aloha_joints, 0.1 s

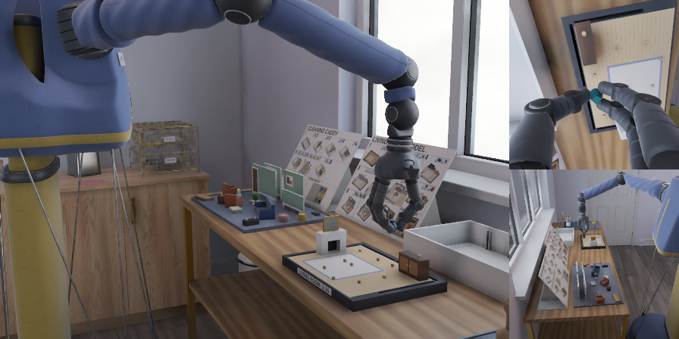R joints 101 56 -125 79 -68 12 -65, 787 -611 129, -5 0 -100, -100 3 5, 9, tips 0 -17 175, 15 15 177, -15 14 177. Torso joints 810. Base. Camera 196 -1858 508, 19 96 -18, 98 -20 -2
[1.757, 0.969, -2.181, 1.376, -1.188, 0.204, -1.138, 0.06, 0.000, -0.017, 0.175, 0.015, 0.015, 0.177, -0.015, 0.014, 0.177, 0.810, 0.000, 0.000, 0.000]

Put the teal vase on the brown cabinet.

[1.731, 0.968, -2.181, 1.241, -1.188, 0.227, -1.412, 0.00, 0.000, -0.006, 0.171, 0.015, 0.005, 0.173, -0.015, 0.007, 0.174, 0.810, 0.000, 0.000, 0.000]
